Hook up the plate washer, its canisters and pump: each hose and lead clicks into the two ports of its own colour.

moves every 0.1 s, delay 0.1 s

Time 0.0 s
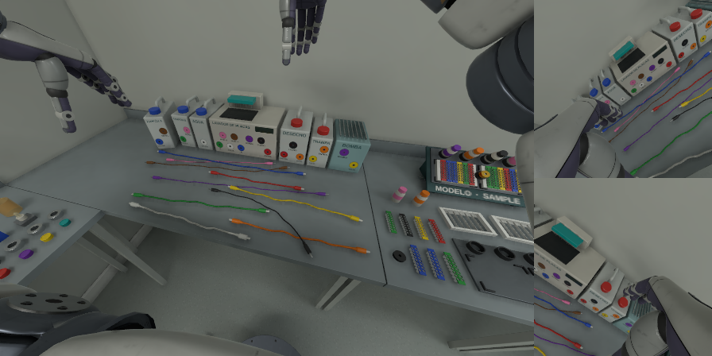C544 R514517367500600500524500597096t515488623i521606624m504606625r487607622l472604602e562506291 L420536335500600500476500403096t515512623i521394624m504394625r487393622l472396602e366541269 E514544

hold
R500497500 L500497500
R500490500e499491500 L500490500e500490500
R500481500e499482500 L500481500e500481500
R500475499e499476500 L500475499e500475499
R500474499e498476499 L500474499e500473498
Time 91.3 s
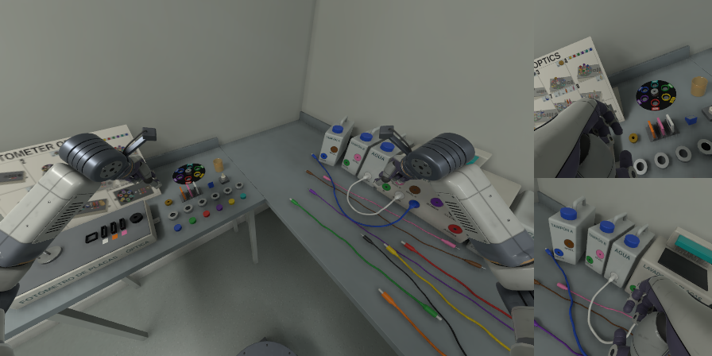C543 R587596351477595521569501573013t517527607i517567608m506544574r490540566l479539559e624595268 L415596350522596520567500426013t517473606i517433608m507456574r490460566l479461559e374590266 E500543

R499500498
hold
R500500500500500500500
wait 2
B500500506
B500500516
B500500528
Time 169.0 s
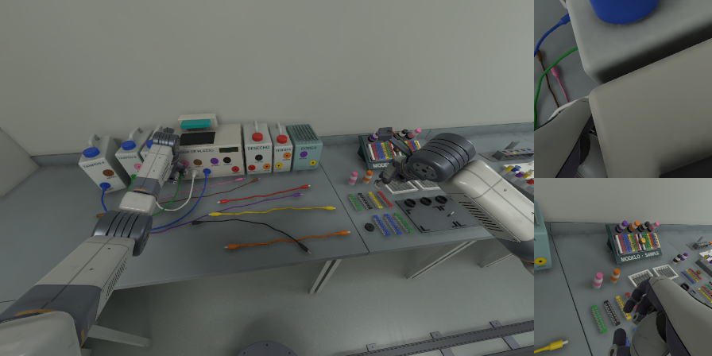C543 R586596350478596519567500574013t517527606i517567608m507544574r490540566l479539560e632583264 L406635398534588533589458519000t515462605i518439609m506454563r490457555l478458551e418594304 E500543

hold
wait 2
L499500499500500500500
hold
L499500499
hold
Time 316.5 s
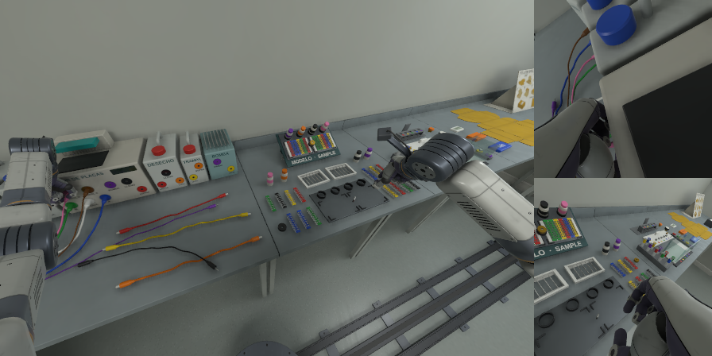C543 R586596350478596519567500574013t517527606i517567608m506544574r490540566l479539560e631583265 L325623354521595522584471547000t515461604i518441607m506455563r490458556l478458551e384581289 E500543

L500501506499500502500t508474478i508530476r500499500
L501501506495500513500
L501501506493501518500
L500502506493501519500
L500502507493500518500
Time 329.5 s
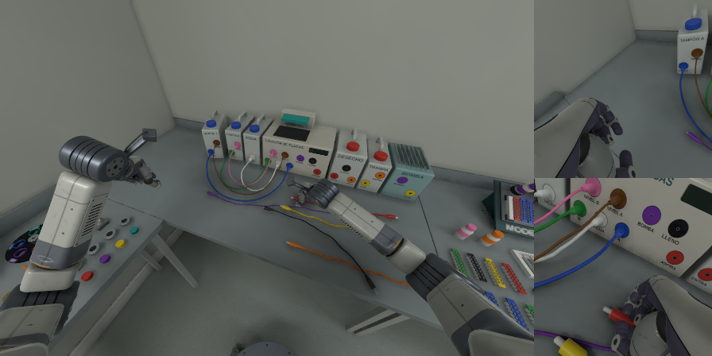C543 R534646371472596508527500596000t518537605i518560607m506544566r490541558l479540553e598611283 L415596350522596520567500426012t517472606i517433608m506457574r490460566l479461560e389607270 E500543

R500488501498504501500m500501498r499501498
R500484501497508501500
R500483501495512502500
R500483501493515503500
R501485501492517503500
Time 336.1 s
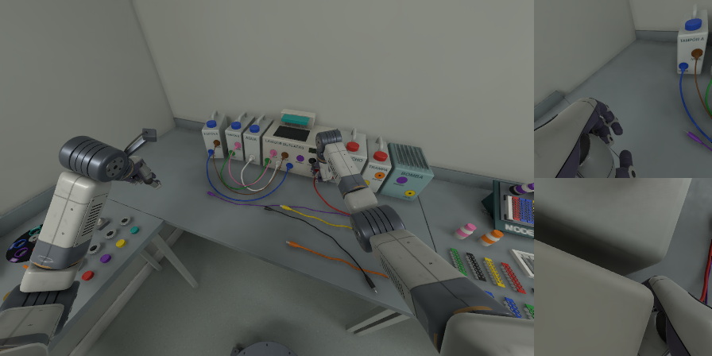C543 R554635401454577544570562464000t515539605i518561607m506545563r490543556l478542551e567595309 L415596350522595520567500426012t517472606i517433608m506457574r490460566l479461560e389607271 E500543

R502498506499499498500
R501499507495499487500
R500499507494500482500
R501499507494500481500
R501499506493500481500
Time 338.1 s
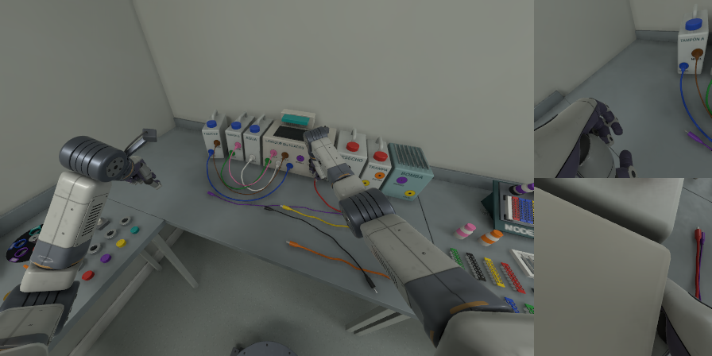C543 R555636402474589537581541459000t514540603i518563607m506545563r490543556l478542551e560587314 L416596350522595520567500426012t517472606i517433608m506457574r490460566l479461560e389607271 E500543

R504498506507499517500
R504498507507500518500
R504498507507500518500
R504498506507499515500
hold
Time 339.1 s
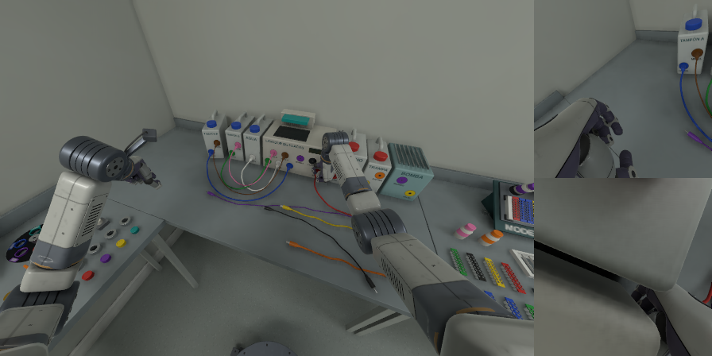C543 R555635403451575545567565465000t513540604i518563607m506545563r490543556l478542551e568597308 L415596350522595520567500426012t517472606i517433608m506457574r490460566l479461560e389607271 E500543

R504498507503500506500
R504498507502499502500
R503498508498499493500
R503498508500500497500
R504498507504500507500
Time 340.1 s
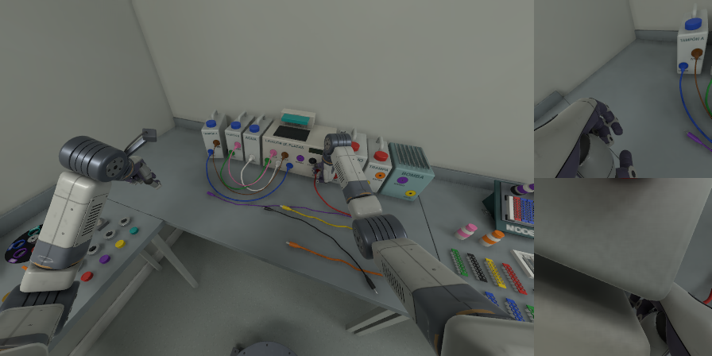C543 R554635401446570547563570467000t515540604i518562607m506545563r490543556l478542551e568600305 L415596349522596520567500426012t517472606i517433608m506457574r490460566l479461560e389607270 E500543

hold
hold
Rt503514491i503482491
Rt500501500i500499500
Rt500498500i500502500
Rt500496499i499504499
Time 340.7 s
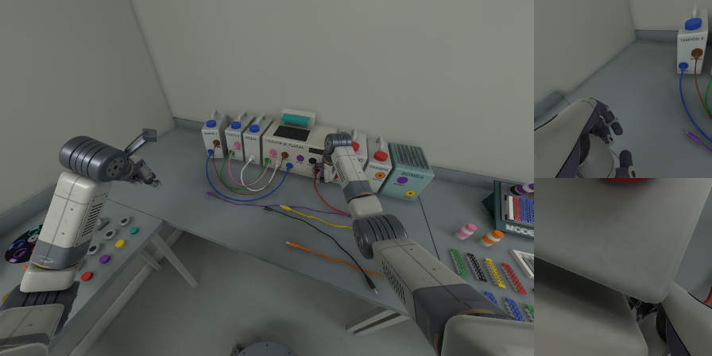C543 R554635401446570547563570467000t515538605i518562608m506545563r490543556l478542551e569600306 L415596350522596520567500426012t517472606i517433608m506457574r490460566l479461560e389607270 E500543

Rt500490501i499506499m500499503r500499502l500499501
Rt502489502i499507499m500500506r500499504l501498505
Rt502493501i499504500m500500506l500499503
Ri500498500m500500506r500499507l501498505
Rt501500500i500496501m500499505r500499505l500500503
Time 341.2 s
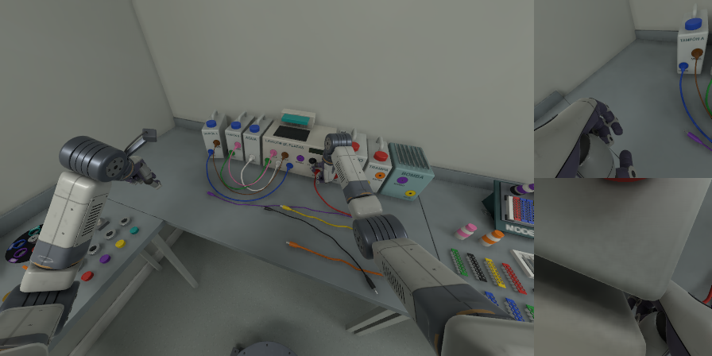C543 R554635401446570547563570467015t516527606i517570607m506544569r490542560l478541554e569600306 L415596350522596520567500426012t517472606i517433608m506457574r490460566l479461560e389607270 E500543

Rm500499504r500499505
Rm500500503l500500502
hold
R501498497
R503494494l501500501e508504497
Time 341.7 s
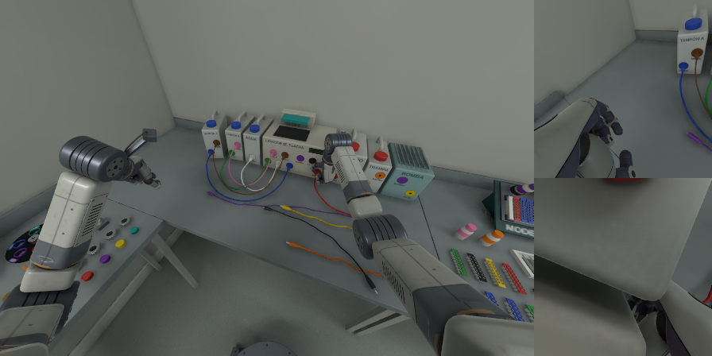C543 R554635401446570547563570467013t517528606i517566608m506544574r490540566l478540558e569600306 L415596350522596520567500426012t517472606i517433608m506457574r490460566l479461560e389607270 E500543

R505487487e517506493
R506481481501499499500e520508490
R508477476502497498500l500499501e520511487
R512474475503494497500
R518474477505491496500
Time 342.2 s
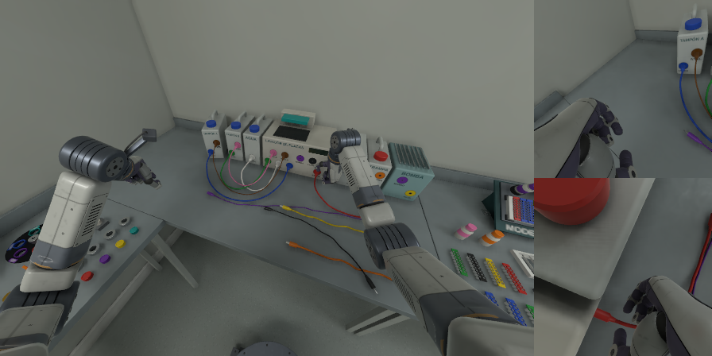C543 R557627393447570547565570470013t517528606i517566608m506544574r490540566l479539559e576603302 L415596350522596520567500426012t517472606i517433608m506457574r490460566l479461560e389607270 E500543

R524477482507488494500
R528480485508486492500
R528481487508485491500
R526481486508484490500
R523482485507484489500
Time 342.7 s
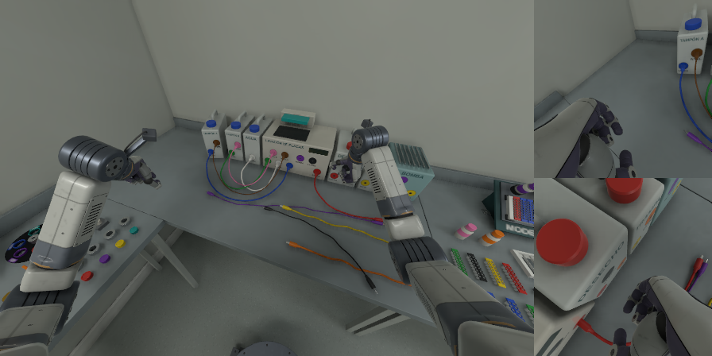C543 R570615384445571544578563494013t517528606i517566608m506544574r490540566l478539560e589606294 L415596350522596520567500426012t517472606i517433608m506457574r490460566l479461560e389607270 E500543

R521483484506484489500
R518484483506485489500
R516484482505485489500
R514484482505485488500
R512486481504484488500e526491484
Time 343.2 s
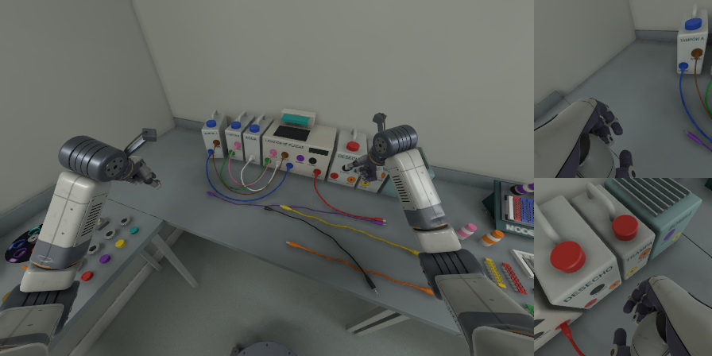C543 R579607375449577538586546523013t517528606i517566608m506544574r490540566l478539560e602605286 L415596350522596520567500426012t517472606i517433608m506457574r490460566l479461560e389607270 E500543

R510487480503484487500
R508487480503485487500 L499501501500501500500
R507488480502485487500 L497503503500503500500
R505489480502485487500 L492506507500507500500
R504490479501485487500 L488509511500511500500
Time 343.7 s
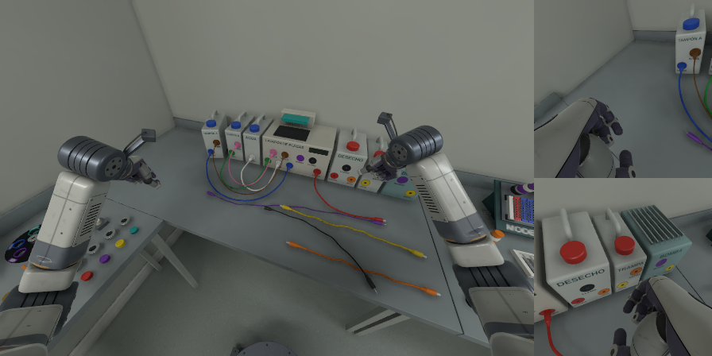C543 R584601365459586529585524548013t517528606i517566608m506544574r490540566l478539560e614601278 L415597350522596519565500424012t517472606i517433608m506457574r490460566l479461560e388607270 E500543

R503491479501485487500 L485512514500513500500
R502491479500485487500 L484513514500514500500
R501493480500486488500 L486511513501512500500
R501495482500487489500 L490508509501509500500
R500496486500490492500 L494505505500505500500
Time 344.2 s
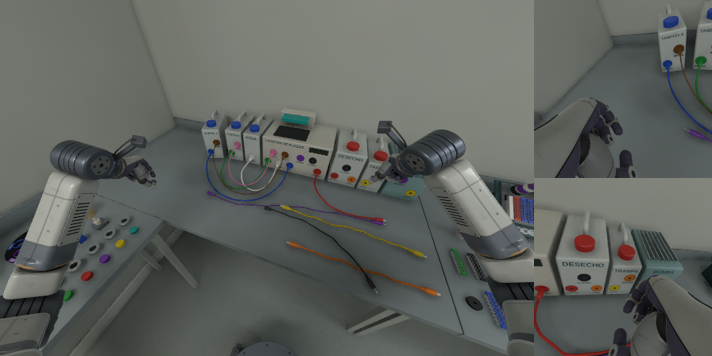C543 R586597354473594522573505568013t517528606i517566608m506544574r490540566l478539560e623596270 L408602357526596514547500412012t517472606i517433608m506457574r490460566l479461560e385607265 E500543

R500497490499493494500
R500498494499496496500
hold
hold
hold
B499498498
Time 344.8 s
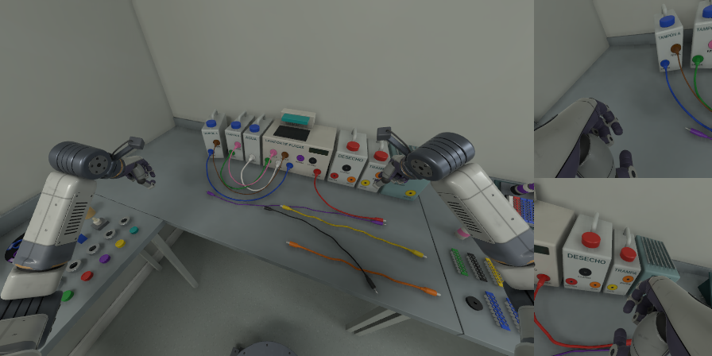C543 R586596350479596519567500575013t517528606i517566608m506544574r490540566l478539560e626593267 L407603357526596513544500410012t517472606i517433608m506457574r490460566l479461560e385606265 E500543

B497492493
B494484485
B491475478
R504501499 B488466470
B486457463
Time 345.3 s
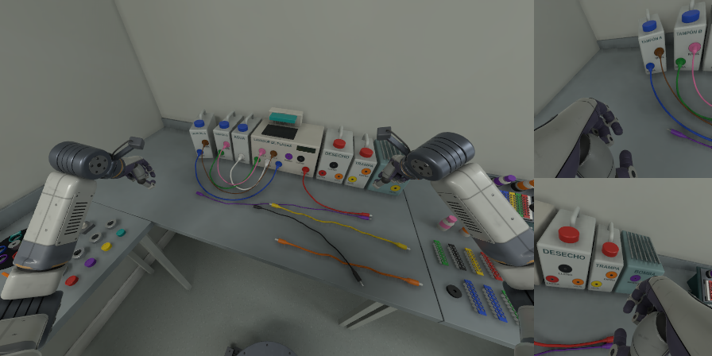C543 R587595350479596519567500574013t517528606i517566608m506544574r490540566l478539560e624593269 L407604357527595513544500410012t517472606i517433608m506457574r490460566l479461560e383606264 E500543

B485450457
B484444453
B485438448
B487433445
B489431443
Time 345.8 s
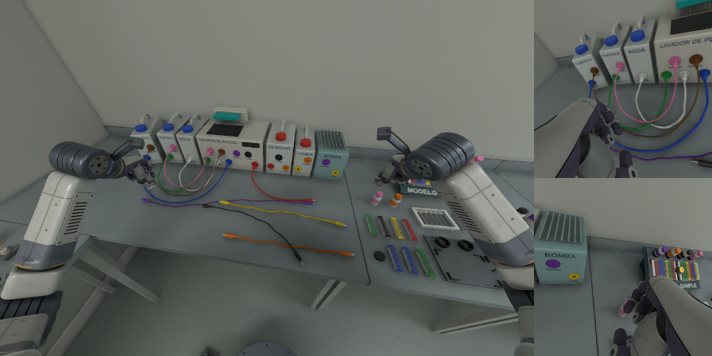C543 R586595350479596519567500574013t517528606i517566608m506544574r490540566l478539560e622593270 L407603357527596513544500410012t517472606i517433608m506457574r490460566l479461560e381606263 E500543

B491430442
B494431443
B498432445
L499500500 B501435448
B503440451
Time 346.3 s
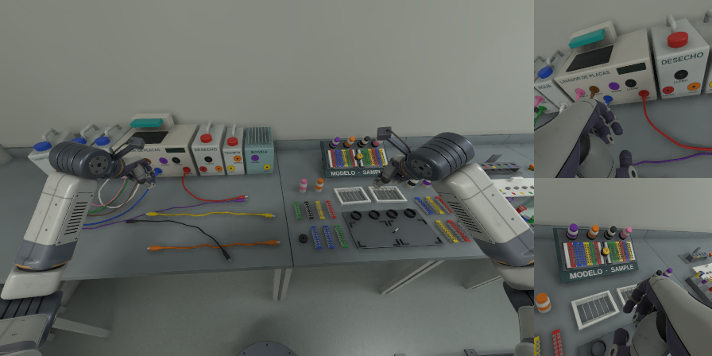C543 R586596350478596519567500575013t517528606i517566608m506544574r490540566l478539560e621593270 L407603357526596513544500410012t517472606i517433608m506457574r490460566l479461560e380606262 E500543

B505447456
B506454461
B506462467
B505470474
B504479482
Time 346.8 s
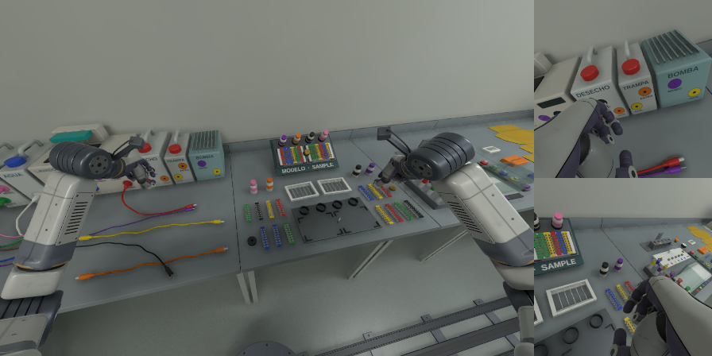C543 R586596350478596519567500575013t517528606i517566608m506544574r490540566l478539560e623593268 L407603357526596513544500410012t517472606i517433608m506457574r490460566l479461560e382606263 E500543

B503488490
hold
hold
hold
hold
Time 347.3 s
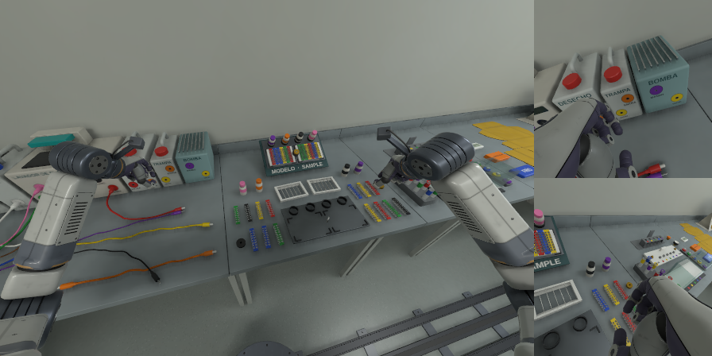C543 R586596350479596519567500575013t517528606i517566608m506544574r490540566l478539560e626593267 L407603357526596513544500410012t517472606i517433608m506457574r490460566l479461560e385606265 E500543

hold
hold
hold
hold
hold
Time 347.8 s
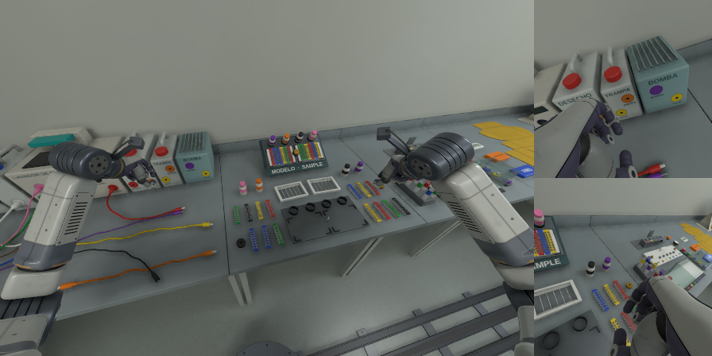C543 R586596350478596519567500575013t517528606i517566608m506544574r490540566l478539560e626593267 L407603357526596513544500410012t517472606i517433608m506457574r490460566l479461560e385606265 E500543

hold
L501505500
L501513500
L501524500
L501532501
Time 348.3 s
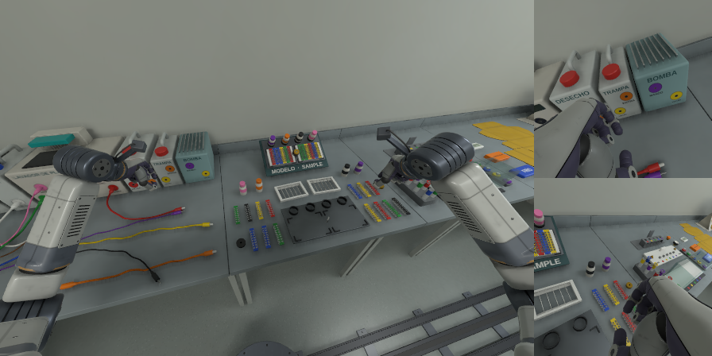C543 R586596350478596519567500575013t517528606i517566608m506544574r490540566l478539560e626593267 L407606357526596513544500410012t517472606i517433608m506457574r490460566l479461560e385607264 E500543

L501541501
L502547500
L502545500
L501539500
L500528500
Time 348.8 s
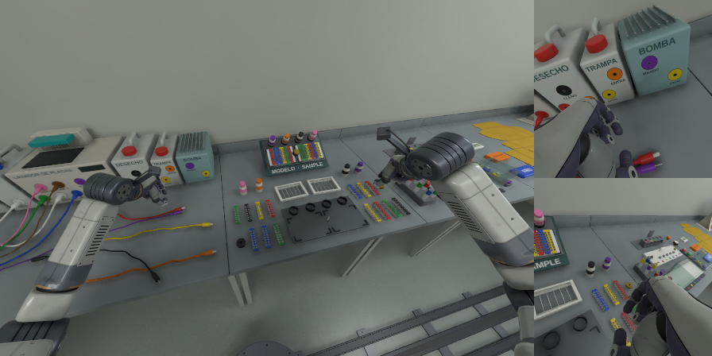C543 R586596350478596519567500575013t517528606i517566608m506544574r490540566l478539560e626593267 L408627358527596513544500410012t517472606i517433608m506457574r490460566l479461560e389615256 E500543

L500519500
L500509500
hold
hold
L505502502500501500500
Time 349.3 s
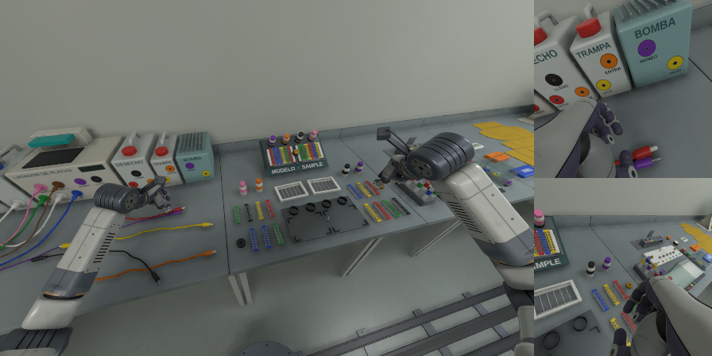C543 R586596350479596519567500575013t517528606i517566608m506544574r490540566l478539560e626593267 L408634358526596513544500410012t517472606i517433608m506457574r490460566l479461560e391617253 E500543

L510505504500502500500
L518510507500503500500
L523514508500504500500
L524517508500504500500
L521518507500503500500
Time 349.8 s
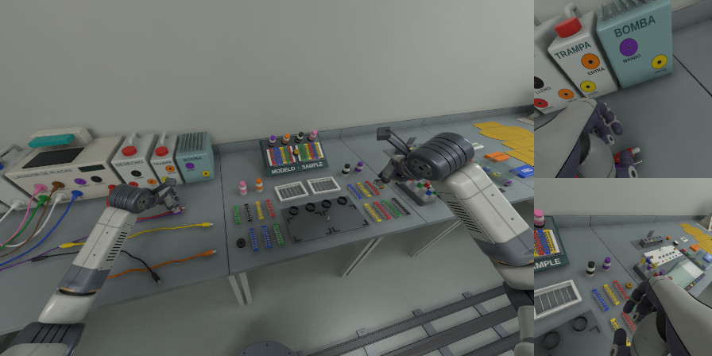C543 R586596350479596519567500575013t517528606i517566608m506544574r490540566l478539560e626593267 L416639360527596512540500408012t517472606i517433608m506457574r490460566l479461560e394619255 E500543

L514516505500502500500
L507513503
L501509501
L497505499
L493502497
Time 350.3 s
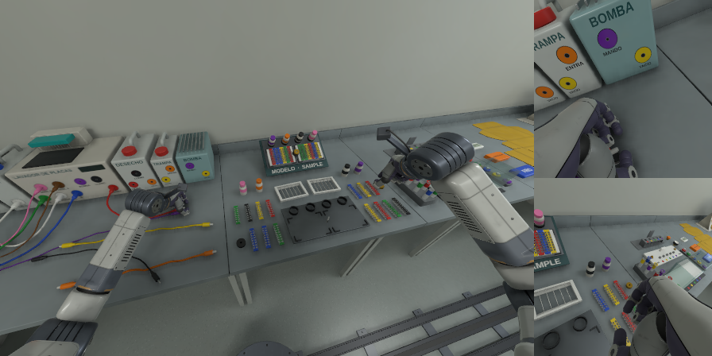C543 R586596350479596519567500575013t517528606i517566608m506544574r490540566l478539560e626593267 L420645362527596511538500407012t517472606i517433608m506457574r490460566l479461560e398622256 E500543

L489500495
L486500494
L485500494
L486500495
L487500495
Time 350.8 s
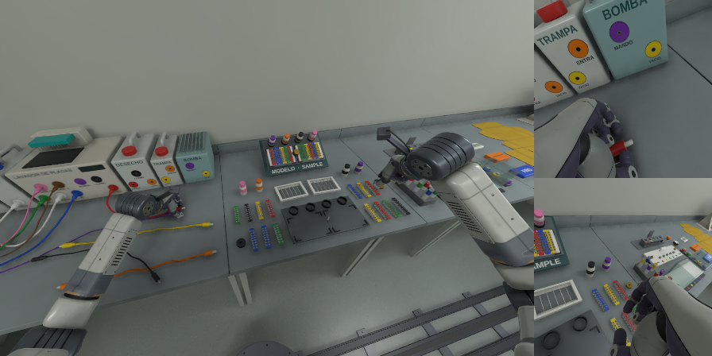C543 R586596350478596519567500575013t517528606i517566608m506544574r490540566l478539560e626593267 L414645360527596511538500407012t517472606i517433608m506457574r490460566l479461560e395620253 E500543

L490501496
L493500497
hold
Lt500501500
hold
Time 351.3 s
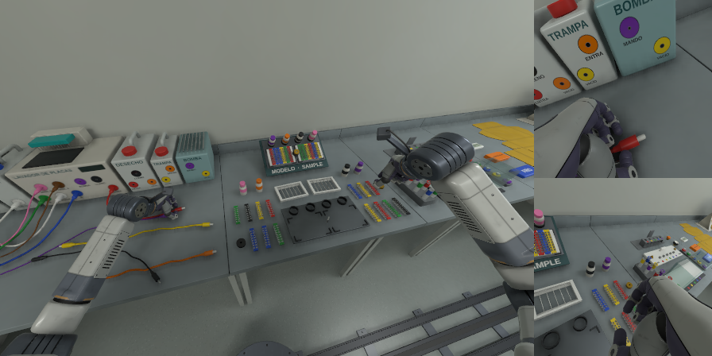C543 R586596350478596519567500575013t517528606i517566608m506544574r490540566l478539560e626593267 L411645358527596511538500407012t517472606i517433608m506457574r490460566l479461560e392619250 E500543

hold
L501500499t500495500i500505500
L502500497t500495500
Li500505500
Li501505500
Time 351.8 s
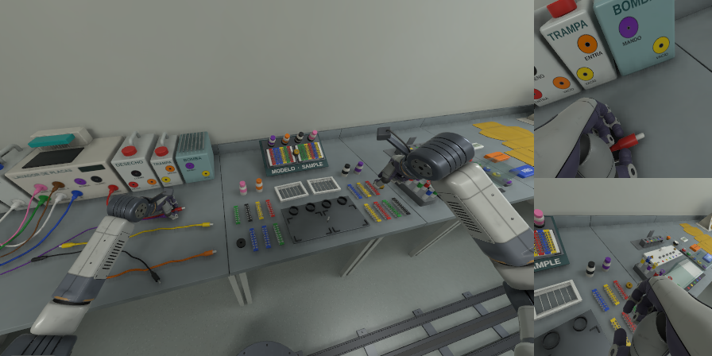C543 R586596350479596519567500575013t517528606i517566608m506544574r490540566l478539560e626593267 L411645358527596511538500407007t517469606i518437608m506457574r490460566l479461560e392619250 E500543

Lt500499500i501505500
Lt500502500i501506499
L500501500t501497498i501505497
Lt502483491i503515490m500500498r500500497l500500498
L500502500t504472481i505522481m500500497
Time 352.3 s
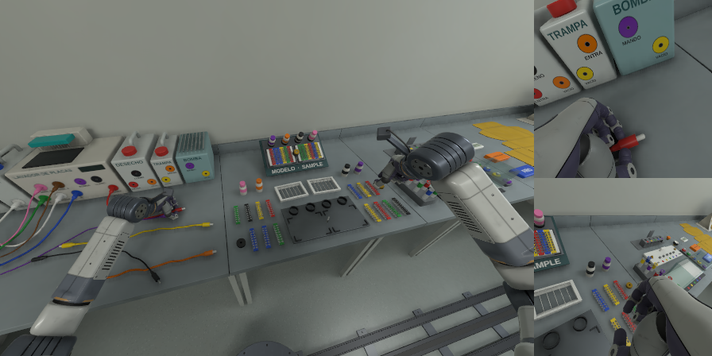C543 R586596350479596519567500575013t517528606i517566608m506544574r490540566l478539560e626593267 L411646358527596511538500407003t518468606i519443607m506457574r490460566l479461560e392619250 E500543

L500500500t504470479i506525479m500500497r500500497l501500497
L500493500t504470479i506527478m500500497r500500497l501499497
L498484500i507527478m500500497r500500497
L494475500i507528477m500500497r500500497l500500498
L489469499m500500497r500500497l500500498
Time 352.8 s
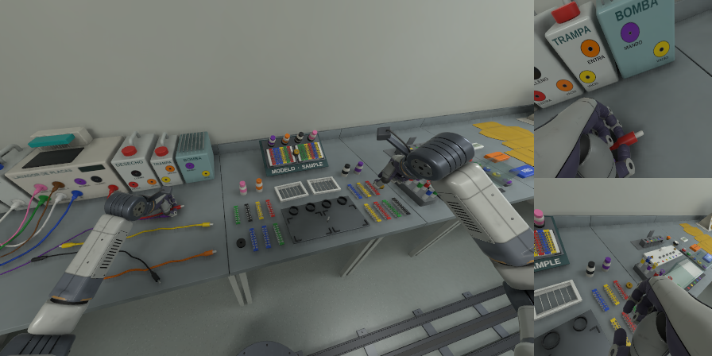C543 R586596350479596519567500575013t517528606i517566608m506544574r490540566l478539560e626593267 L411642357527596511538500407000t518464605i518442608m507456569r490460561l479460555e392619250 E500543

L480464498
L473465497500498500500i507529476m500500497r500499497l500499498
L468473496499494500500
L469482496498491500500m500500497l500499498
L471490497498487500500
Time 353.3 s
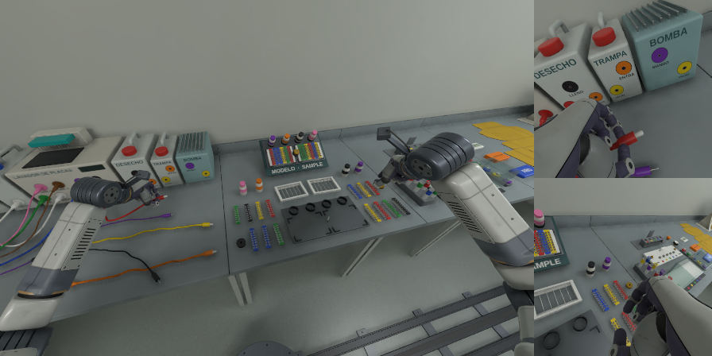C543 R586596350478596519567500575013t517528606i517566608m506544574r490540566l478539560e626593267 L399627356527596512542499409000t518464605i518442608m507456565r490459557l479460553e385612252 E500543

L475495497498484499500m500499498r499499499l500499499
L479498497498481499500
L481498497498480499500
L482499498498480500500m500499500r500498499
L482499498497481499500
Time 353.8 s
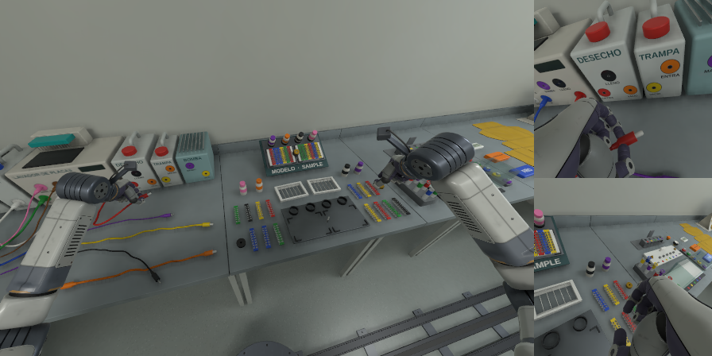C543 R586596350479596519567500575013t517528606i517566608m506544574r490540566l478539560e626593267 L387624355524596516567496426001t518464605i518442608m507455563r490458556l478459551e384611252 E500543

L482500498497481499500
L481499498498480499500
L481500498498480499500
L482500499498480498500
L482502500498480498500
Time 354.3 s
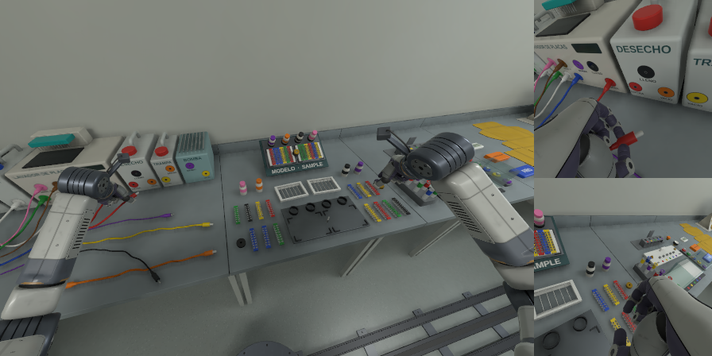C543 R586596350479596519567500575013t517528606i517566608m506544574r490540566l478539560e626593267 L378624354520596520588492453001t518464605i518442608m507455563r490457556l478459551e386612256 E500543

L482503501498480498500e503498512
L483505502498481499500
L484506503498481499500
L488510505499481498500
L490511507499480498500
